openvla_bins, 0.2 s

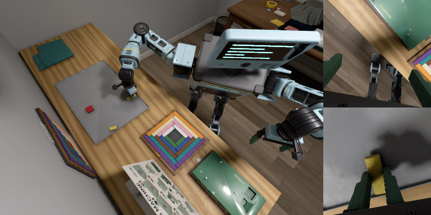R -205 -74 1126, -2 54 84, -57 -70 43, 21. L 434 155 688, -3 53 85, -96 -24 12, 110. Base. Camera 948, 3 -53 -85

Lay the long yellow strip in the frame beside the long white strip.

133 126 112 128 123 121 30 128 128 128 128 128 128 255 128 128 128
